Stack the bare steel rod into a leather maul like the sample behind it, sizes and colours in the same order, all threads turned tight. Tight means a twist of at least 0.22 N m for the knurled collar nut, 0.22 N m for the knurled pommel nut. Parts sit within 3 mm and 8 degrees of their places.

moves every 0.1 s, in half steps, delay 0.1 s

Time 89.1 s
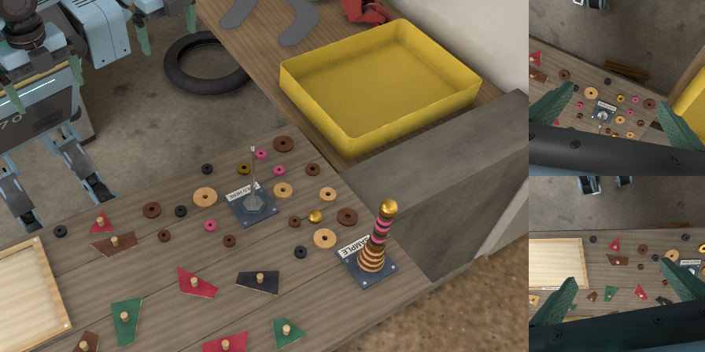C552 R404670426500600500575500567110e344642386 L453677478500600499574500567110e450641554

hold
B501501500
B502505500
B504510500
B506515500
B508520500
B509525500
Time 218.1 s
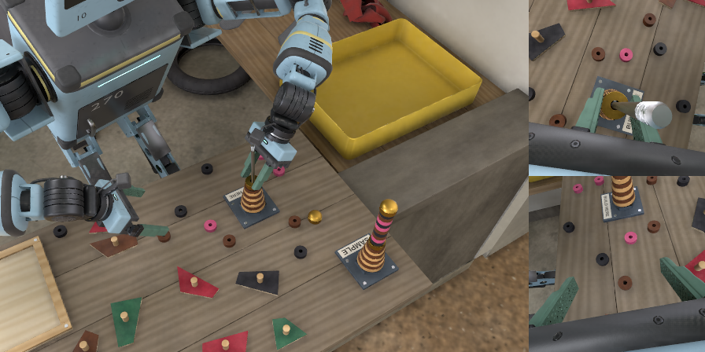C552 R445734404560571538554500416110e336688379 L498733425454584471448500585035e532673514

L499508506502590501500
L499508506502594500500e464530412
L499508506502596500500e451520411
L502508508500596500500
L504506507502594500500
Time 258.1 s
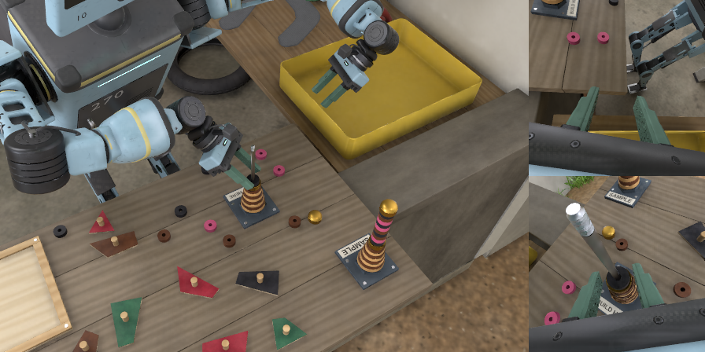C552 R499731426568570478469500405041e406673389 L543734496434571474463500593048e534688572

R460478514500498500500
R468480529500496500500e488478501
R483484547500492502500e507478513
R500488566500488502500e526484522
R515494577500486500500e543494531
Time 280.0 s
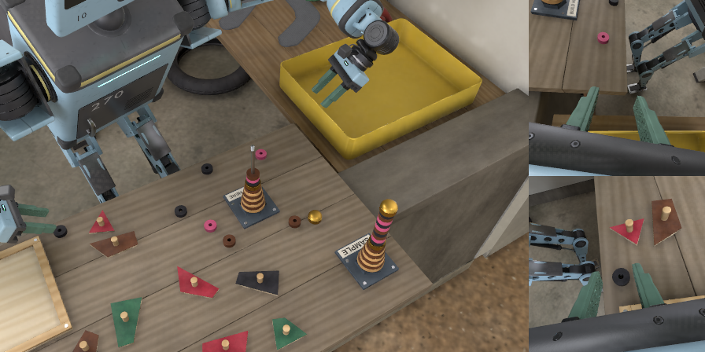C552 R384747407560571538553500415041e286707427 L543734496434571474463500593048e534688572

hold
R509518504
R519536510e508500484
R519542510e506500484
R512538507e505500488
R505530503
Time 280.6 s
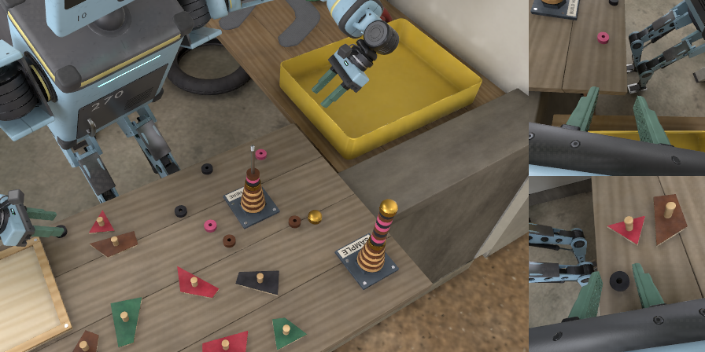C552 R388754408560571538553500415041e288707424 L543734496434571474463500593048e534688572

R500520500
R500512500
R500506500
hold
hold
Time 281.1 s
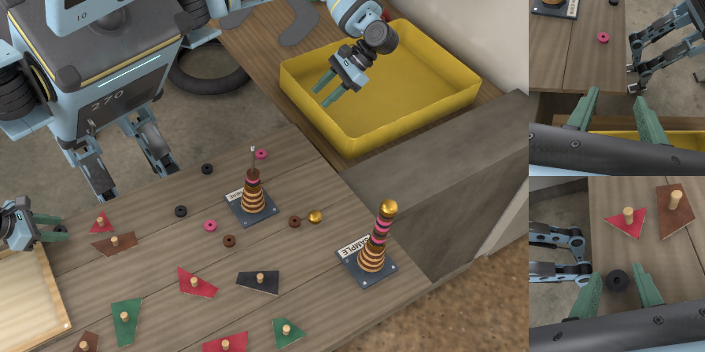C552 R388758409560571538553500415041e288707423 L543734496434571474463500593048e534688572

R500500500500500500478
hold
hold
hold
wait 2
R500480500
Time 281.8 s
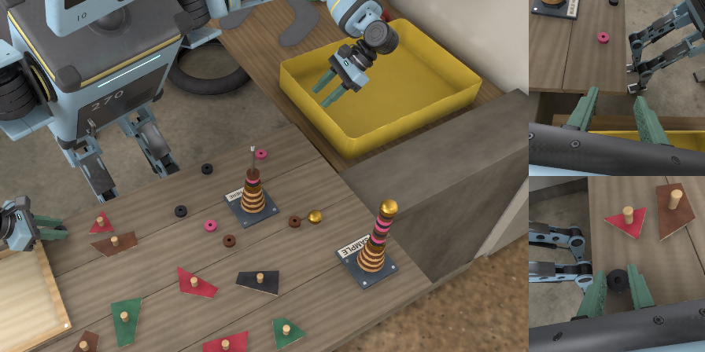C552 R388758409560571538553500415028e288707423 L543734496434571474463500593048e534688572

R500460500
R504456499500498500500
R514460499
R545456497500496500500
R577448493500494500500
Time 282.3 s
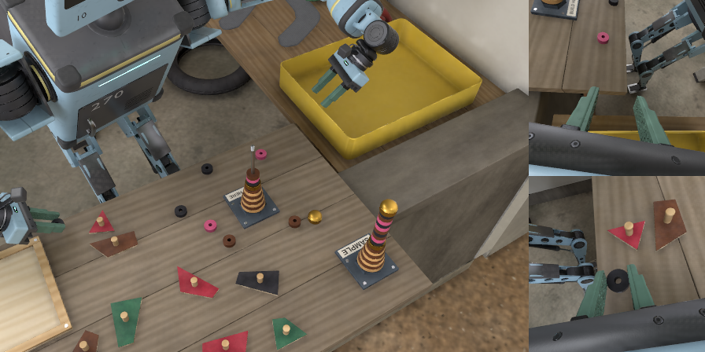C552 R390749408559571538554500416028e290705419 L542733496434571474463500593048e534688572

R595448493500492500500
R597450493500494500500
R599452494501494498500
R599452494500494498500
R600452496500494498500e595450427 Le500500498
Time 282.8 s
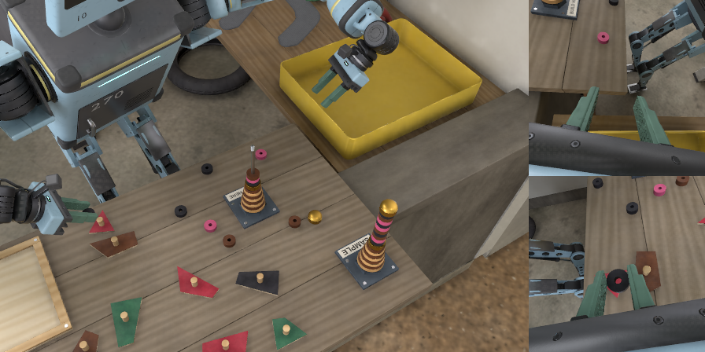C552 R415735406557571542560500420028e311694392 L543734496434571474463500593048e534688572

R600452498500496498500e601446440
R599454502500496500500e601446450
R598454507500496500500
R599452510500496498500
R598454515
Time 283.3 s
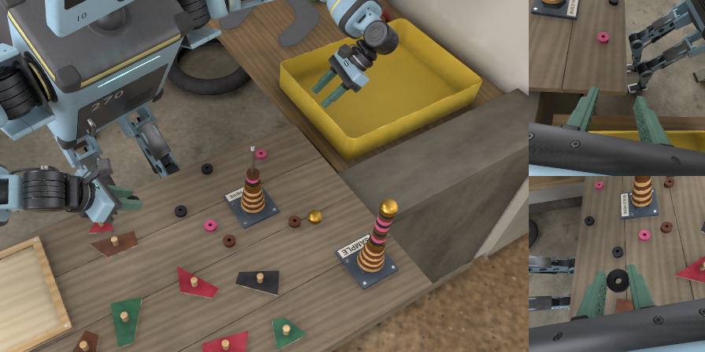C552 R442722406554571545563500423028e338681379 L543734496434571474463500593048e534688572

R599454519500498500500
R598454521500498500500e601462494
R597454526500498498500e599460502
R595454528500498498500e597464509
R596456530e598470515
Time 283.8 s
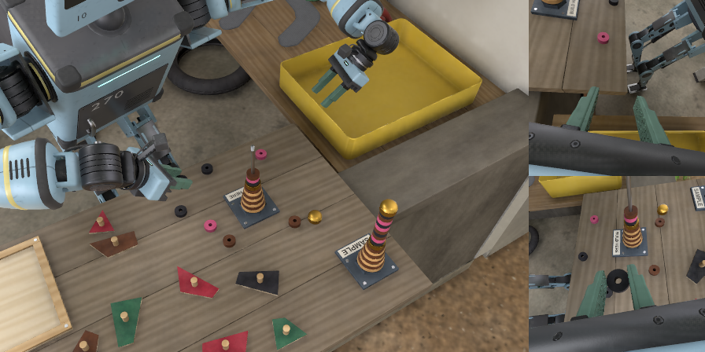C552 R469710412553571546565500424028e366671378 L543734496434571474463500593048e534688572

R594458530500498500500e598474521
R589462534e589476525
R580468534e581482527
R559480529500498498500e559490522
R538490521e541494517
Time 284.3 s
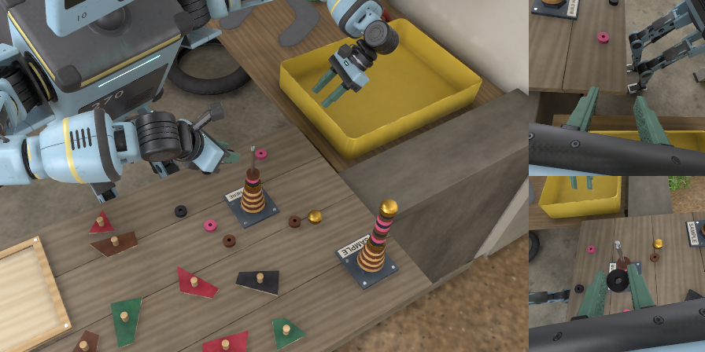C552 R492700420552571547567500426028e389666384 L543734496434571474463500593048e534688572

R517496510
R505498503
hold
hold
R514502513507500494500
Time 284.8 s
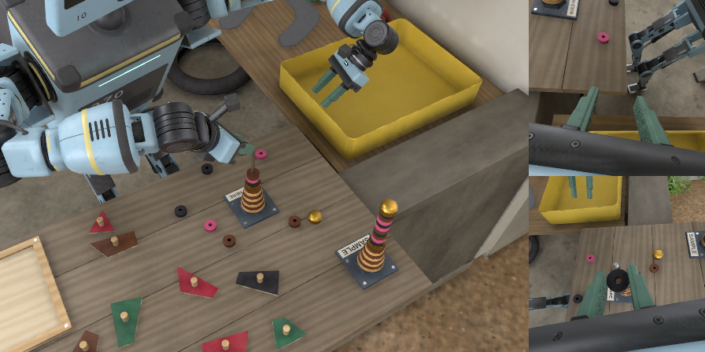C552 R496699422552571547567500426028e391665385 L543734496434571474463500593048e534688572

R525502527510500489500
R525504525510500489500
R516502517506500492500
R508504508
R503506503502500500500
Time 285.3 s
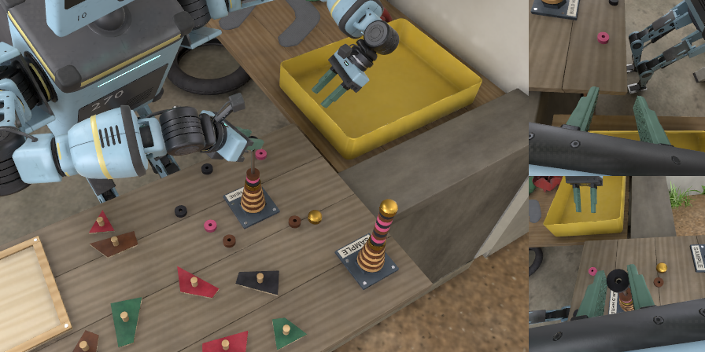C552 R501700427557564552567500426028e394669385 L543734496434571474463500593048e534688572

R500512502
R500516500
R497518497
R495516495
R497514497505500505500
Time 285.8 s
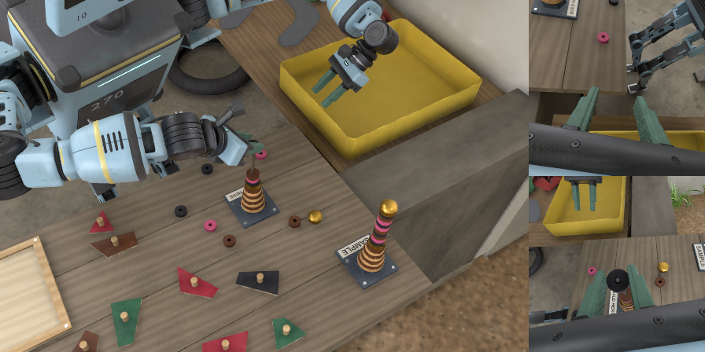C552 R500704427557563552567500426028e394671384 L543734496434571474463500593048e534688572

R499512496506500507500
R500510500497500497500
R499506502486500487500
R496504501492500494500
R498502499503500503500
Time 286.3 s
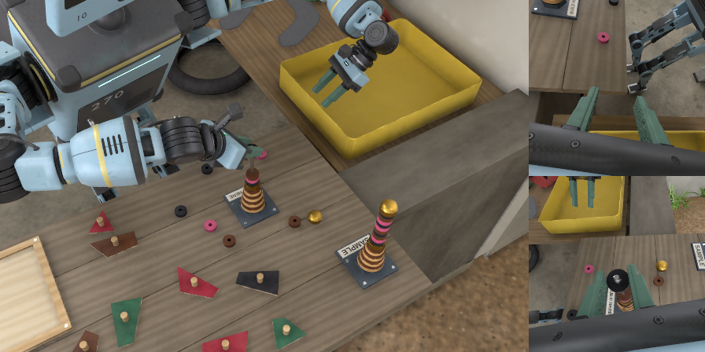C552 R500706427559563550567497426028e393672383 L543733496434571474463500593048e534688572

R501502498505500505500
hold
hold
hold
R503516503494500508500
R505534505487500515500
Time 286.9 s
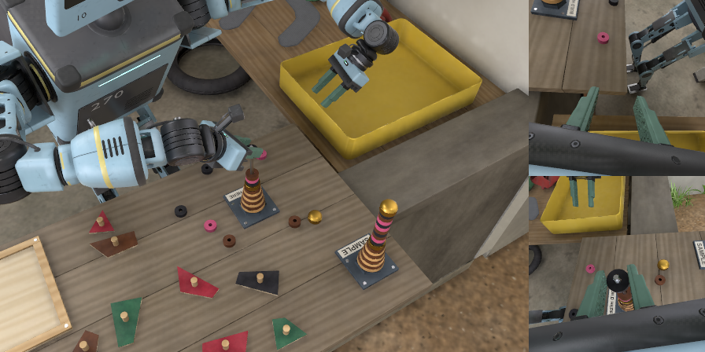C552 R500706426557564552567500426028e394672384 L543734496434571474463500593048e534688572

R505550503488500511500e522490513
R502558501
R500558500
R500550500
R500536500
